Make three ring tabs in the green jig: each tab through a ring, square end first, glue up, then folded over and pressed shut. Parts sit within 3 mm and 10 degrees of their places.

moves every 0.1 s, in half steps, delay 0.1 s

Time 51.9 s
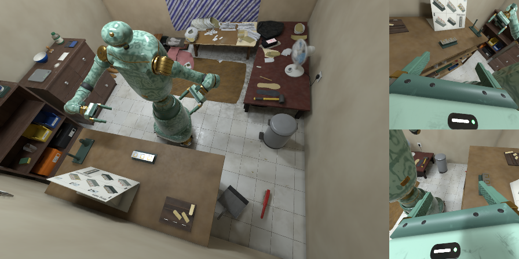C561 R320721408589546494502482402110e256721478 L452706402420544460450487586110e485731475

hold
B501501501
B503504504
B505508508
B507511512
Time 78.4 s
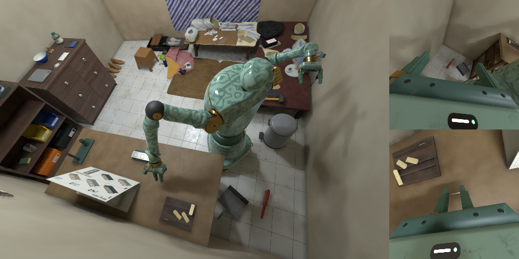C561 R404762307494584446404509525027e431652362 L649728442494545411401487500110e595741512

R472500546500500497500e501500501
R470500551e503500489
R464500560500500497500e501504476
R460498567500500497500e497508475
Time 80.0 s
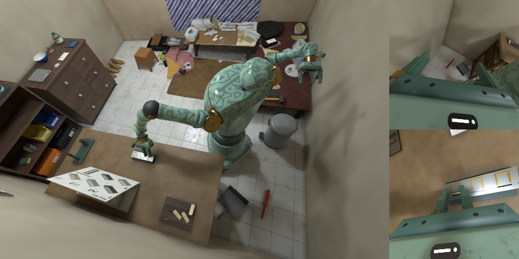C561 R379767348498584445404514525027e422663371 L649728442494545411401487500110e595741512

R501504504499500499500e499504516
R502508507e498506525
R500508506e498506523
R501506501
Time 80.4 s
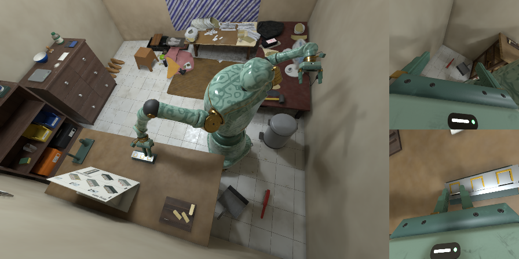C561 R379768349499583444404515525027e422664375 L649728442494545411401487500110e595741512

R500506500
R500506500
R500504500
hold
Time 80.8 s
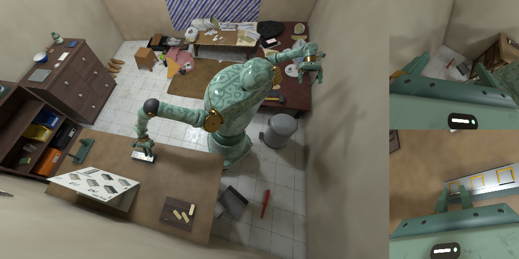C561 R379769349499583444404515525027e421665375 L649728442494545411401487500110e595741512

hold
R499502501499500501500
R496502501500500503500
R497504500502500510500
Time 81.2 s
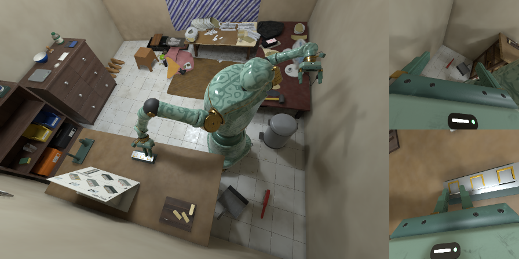C561 R379770350498583444404514524027e421665376 L649728442494545411401487500110e595741512

R500504500504500515500
R500506500506500520500
R500506500505500518500
R500504500503500511500e506494508
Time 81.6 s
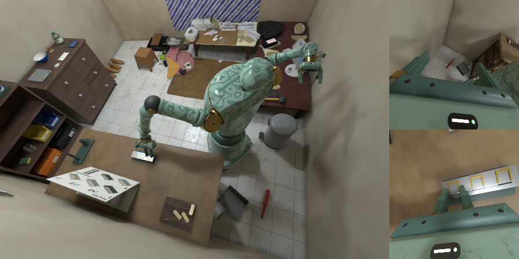C561 R379771349487584447403501525027e423663380 L649728442494545411401487500110e595741512

hold
hold
hold
R499500501500500500511
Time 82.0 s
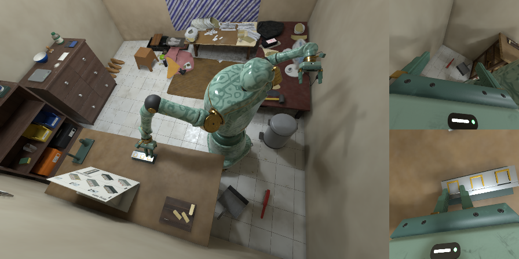C561 R379771349486584448403499525027e423663379 L649728442494545411401487500110e595741512

hold
hold
hold
hold
hold
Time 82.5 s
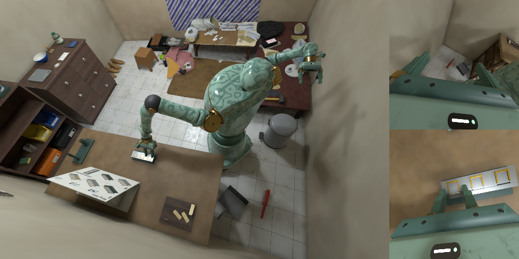C561 R379771350486584448403499525038e423663379 L649728442494545411401487500110e595741512

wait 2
R500484500
R501470496e512478479
R509464473e516470457
R520468445e519470437
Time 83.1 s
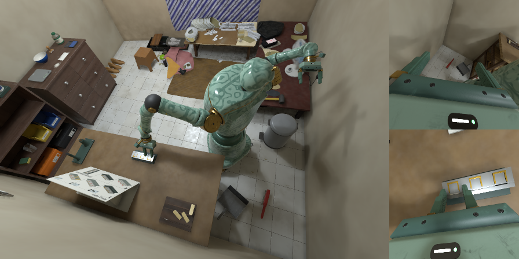C561 R379768349486584448403499525038e424660378 L649728442494545411401487500110e595741512

R528482419e519476429
R535496403e515486439
R538502398e512492453
R538502398497500500500e511496460
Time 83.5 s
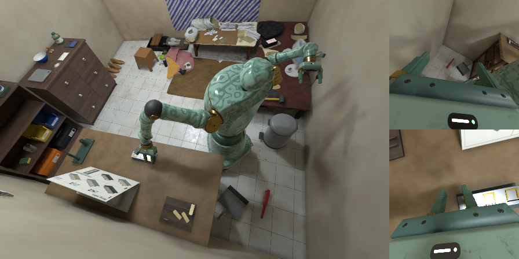C561 R386764331486584448403499525038e429655361 L649728442494545411401487500110e595741512

R538500398
R537500396
R535500398
R537502399
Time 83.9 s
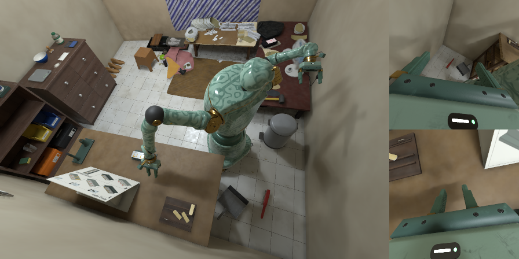C561 R394765308486584448403499525038e431655353 L649728442494545411401487500110e595741512

R538500398
R535500398499500499500
R535500398
R537500396e515516445
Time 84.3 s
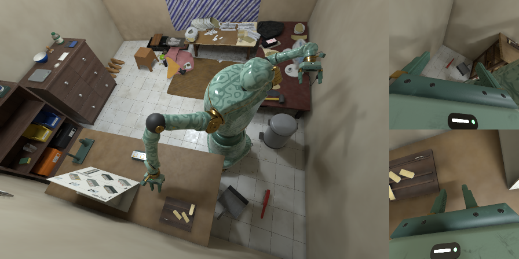C561 R401765289486584448403500525038e432657346 L649728442494545411401487500110e595741512

R537498396e530516429
R535500398e537518427
R534502402e544520426
R531502410e553520423
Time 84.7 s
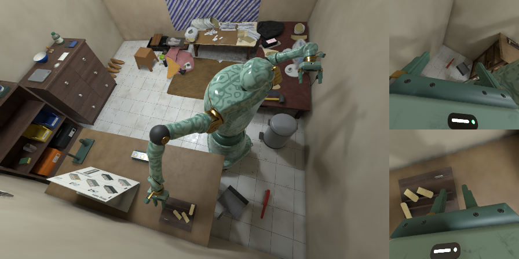C561 R410766264486584447403500525038e440662327 L649728442494545411401487500110e595741512

R524512432
R516522454
R504524479
R500522492
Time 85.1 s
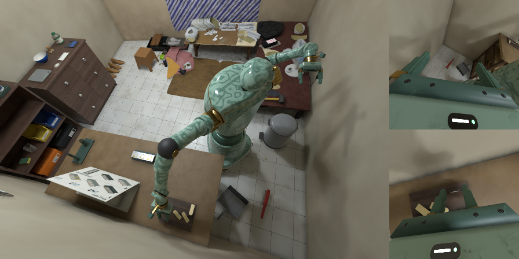C561 R415770251486584447403500525038e444667319 L649728442494545411401487500110e595741512

R499514499
hold
R500498500
hold
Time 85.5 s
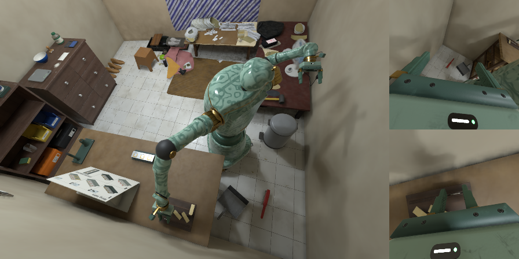C561 R415773251487584447403500525038e442669320 L649728442494545411401487500110e595741512

R499500501
R499508501
R499518501
R500520503
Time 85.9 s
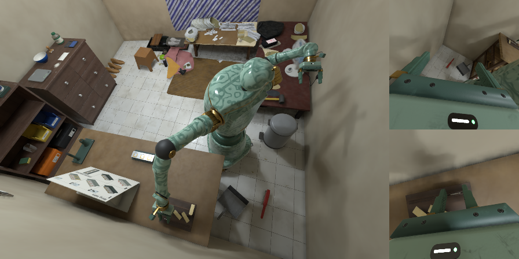C561 R415774251486584447403500525038e439671321 L649728442494545411401487500110e595741512

R501514501
R501508499
R500502500
hold
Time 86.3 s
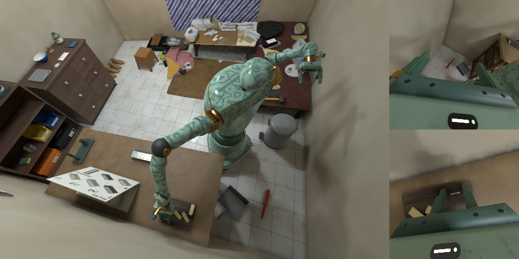C561 R415777251486584447403500525038e434674324 L649728442494545411401487500110e595741512

hold
hold
hold
R500500500500500500484
R500502500
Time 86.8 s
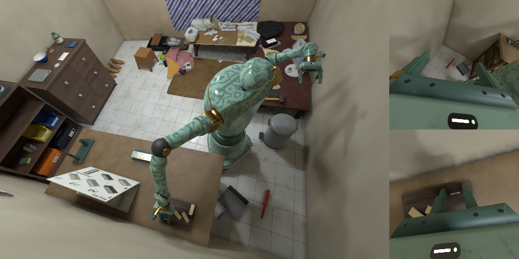C561 R415777251486584447403500525026e434674324 L649728442494545411401487500110e595741512

hold
hold
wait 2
R499488501e528480483
R497472503e550464471
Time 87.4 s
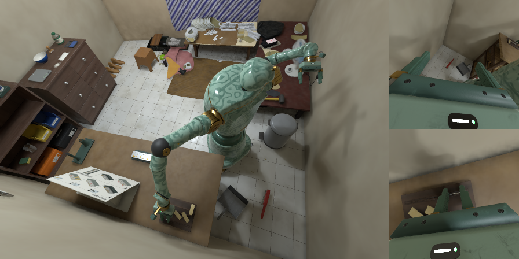C561 R415777251487584447403500525027e436673323 L649728442494545411401487500110e595741512

R497450509e563448475
R490438521
R471452550500500497500
R453474577
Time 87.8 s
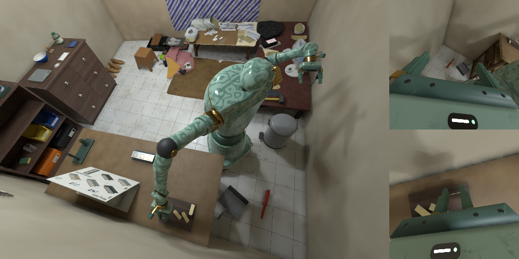C561 R413766254486584447403500525027e445662322 L649728442494545411401487500110e595741512

R442490591499500496500e467480551
R442496594500500494500e471488544
R443498593e475492540
R445500594500500497500e477496536
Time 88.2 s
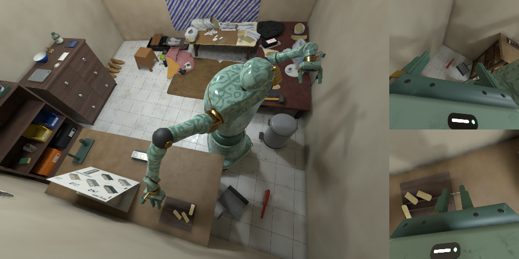C561 R401763273489584446403504525027e438659333 L649728442494545411401487500110e595741512

R443498593499500496500
R445498591
R445498591500498497500
R443498593501500496500
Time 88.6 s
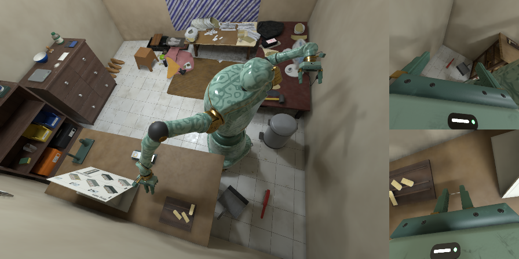C561 R389763293491583445403506525027e433659340 L649728442494545411401487500110e595741512

R443498593501500496500
R443498593500500497500
R443498593500500497500e471524527
R443498593500500497500
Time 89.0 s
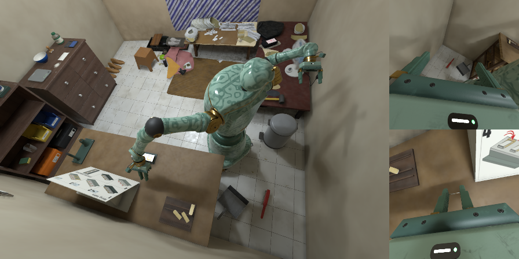C561 R377762314494583445403509524027e427663347 L649728442494545411401487500110e595741512

R443498590500500497500
R443498590500500497500
R449496584500500497500e465526585
R450498580500500497500e469522629
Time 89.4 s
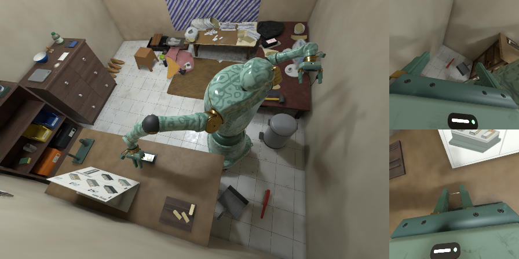C561 R365761333497583445404512524027e420669359 L649728442494545411401487500110e595741512

R449498584500500497500e477536639
R449502584500500497500e482552616
R459510569e487556582
R471520547e491550552
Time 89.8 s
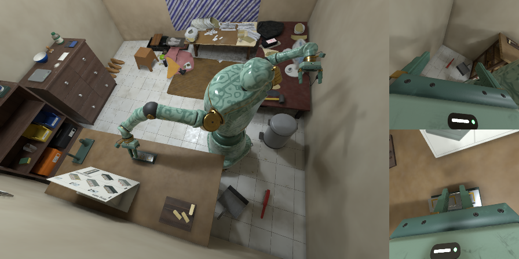C561 R354761350499583444404515523027e416679384 L649728442494545411401487500110e595741512

R485526524e495538528
R496526507e496524513
R500518500e499512504
hold
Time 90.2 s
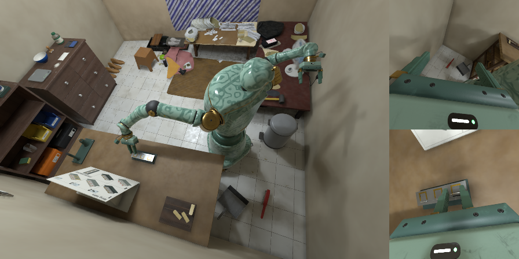C561 R351766355499583444404515523027e415686388 L649728442494545411401487500110e595741512

hold
hold
hold
R501502504
R503504508500502500500
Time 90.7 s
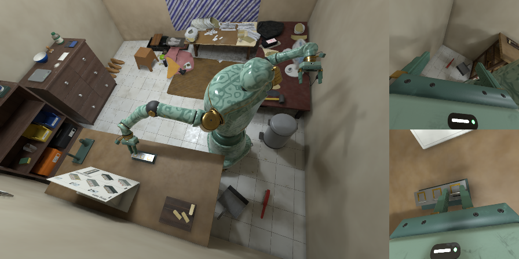C561 R351767355499583444404514523027e415686388 L649728442494545411401487500110e595741512

R503506508
R501506504
R499506501
R497506500
